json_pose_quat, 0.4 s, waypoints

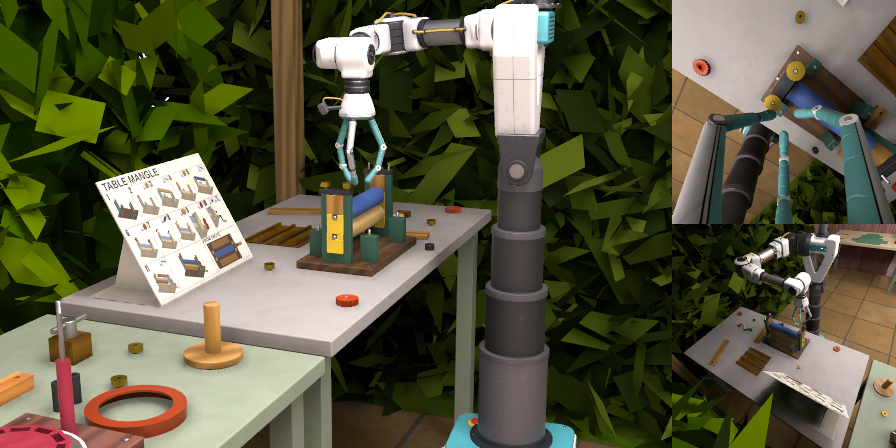R 378 23 221, 0 0 -100, 1 -100 0, 33, tips 0 -20 199, 21 12 199, -21 12 199. Base. Camera -250 2086 634, 31 -92 -24, -95 -31 -1
{"arm": {"position": [0.378, 0.023, 0.221], "rotation": [0.002, -1.000, -0.005, 0.001], "gripper": 0.033, "thumb": [0.000, -0.020, 0.199], "index": [0.021, 0.012, 0.199], "middle": [-0.021, 0.012, 0.199]}, "base": [0.000, 0.000, 0.000]}

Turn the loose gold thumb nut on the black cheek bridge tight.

{"arm": {"position": [0.395, 0.051, 0.219], "rotation": [0.001, -1.000, -0.006, 0.002], "gripper": 0.037, "thumb": [0.000, -0.026, 0.200]}}
